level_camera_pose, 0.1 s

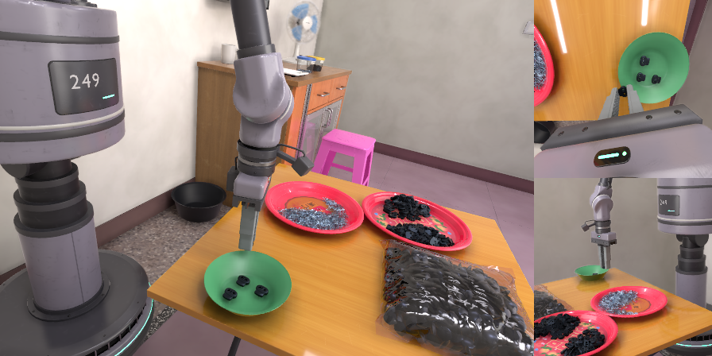R 7 359 485, 0 100 0, -16 0 -99, 18. Camera 426, 5 43 90, 99 -12 0
R502590371500600500484500401018

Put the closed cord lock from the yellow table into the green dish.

R502590367500600500491500400016
